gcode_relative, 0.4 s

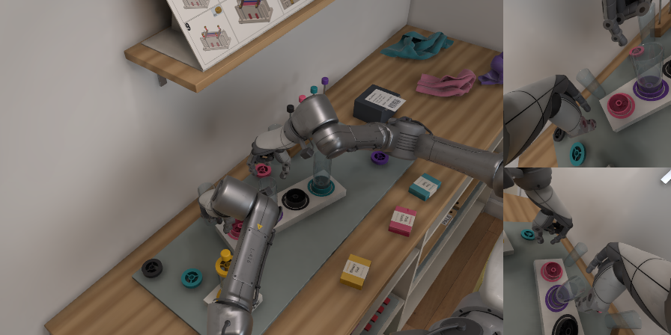R 678 22 198, 6 -1 -100, 89 44 5, 37, tips 12 13 134, 16 87 136, 7 47 80, -11 44 71. L 699 184 136, 0 0 -100, -96 28 0, 9, tips 16 -33 134, 17 -68 136, 7 -47 81, -11 -44 71. Base. Camera 92 701 1084, 50 -52 -69, -76 -64 -6

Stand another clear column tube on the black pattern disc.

T1 G91 G1 X-13.9 Y-39.0 Z3.9 A0.0 B0.9 C-8.5 S29.9
T1 M100 (thumb) 0.4 2.2 1.0
T1 M100 (index) 0.0 -8.4 0.0
T2 G91 G1 X0.0 Y0.0 Z0.0 A0.0 B0.0 C0.0 S8.7
